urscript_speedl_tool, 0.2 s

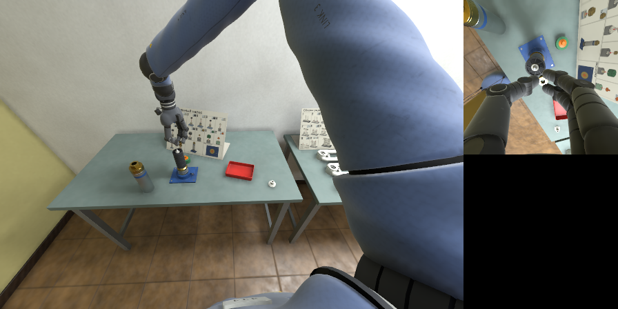R -266 458 625, 0 100 0, 44 0 90, 5, tips 0 -14 176, 15 13 178, -15 14 177. Base. Head -16 41. Camera 707, 0 66 75, 100 0 0

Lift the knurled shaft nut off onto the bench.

speedl(in_tool([-0.068, 0.158, 0.087, 0.00, 0.00, 1.77]), a=5)
rq_move(255)
set_thumb([0.000, 0.000, 0.000])
set_index([0.000, 0.000, 0.000])
set_middle([0.000, 0.000, 0.000])
set_base([0.000, 0.000, 0.00])
set_head([0.00, 0.00])
